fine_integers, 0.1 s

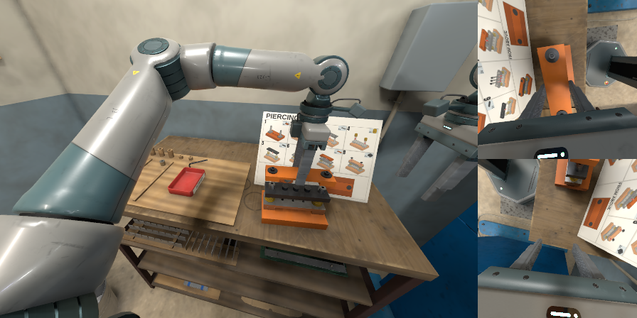R 589 -277 184, 0 0 -100, 97 25 0, 78. L 546 4 166, 0 0 -100, -97 -23 0, 56. Base. Head 22 33. Camera 139 33 463, 77 31 -55, 37 -93 0
58893,-27695,18366,19189,24849,-25,7757,54560,427,16576,24619,-19470,-37,5586,0,0,0,3753,5833

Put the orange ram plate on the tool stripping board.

58082,-22868,18416,19183,24842,-32,7757,55667,4771,18211,23024,-21380,-17,4570,-2,-7,-4,3726,5843
